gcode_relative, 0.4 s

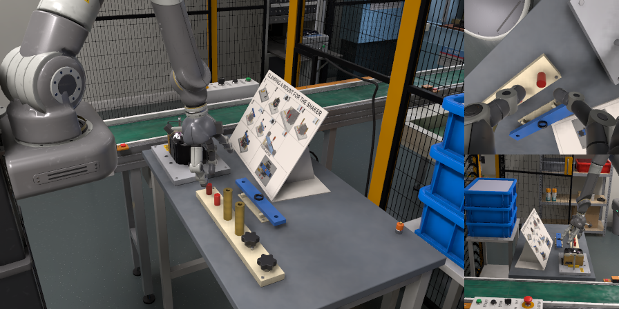R 441 86 891, 10 -11 -99, 72 69 0, 42, tips 0 -37 176, 30 125 157, 0 28 178, -30 124 157. Camera -8 -848 1489, 44 77 -46, 87 -49 1

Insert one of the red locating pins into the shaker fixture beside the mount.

G91 G1 X0.0 Y0.2 Z-32.7 A0.0 B0.0 C0.0 S12.5
M100 (thumb) 0.0 10.5 -0.9
M100 (middle) 0.0 -10.6 -1.4
